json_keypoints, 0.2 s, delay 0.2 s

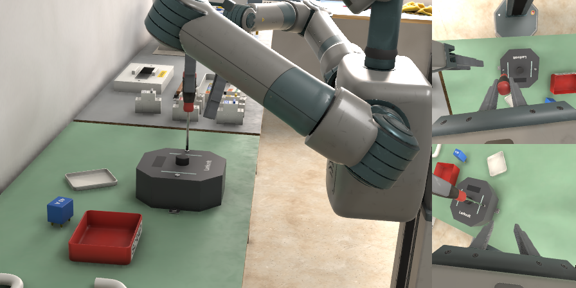R 419 -297 980, 22 34 -91, 18 -93 -31, 58. L 460 -178 1086, 0 0 -100, -9 100 0, 28. Base. Camera 277 1380 1512, 7 -94 -34, -99 -9 5
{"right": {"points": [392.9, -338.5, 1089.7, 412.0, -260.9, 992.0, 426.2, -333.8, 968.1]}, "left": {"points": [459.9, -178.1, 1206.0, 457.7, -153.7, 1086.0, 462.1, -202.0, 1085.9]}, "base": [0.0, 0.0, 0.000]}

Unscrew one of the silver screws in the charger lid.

{"right": {"points": [393.0, -339.0, 1089.6, 412.2, -261.4, 991.9, 426.4, -334.3, 968.0]}, "left": {"points": [463.5, -178.9, 1203.1, 453.5, -174.9, 1083.2, 472.2, -182.5, 1083.1]}, "base": [-0.1, -0.2, 0.000]}
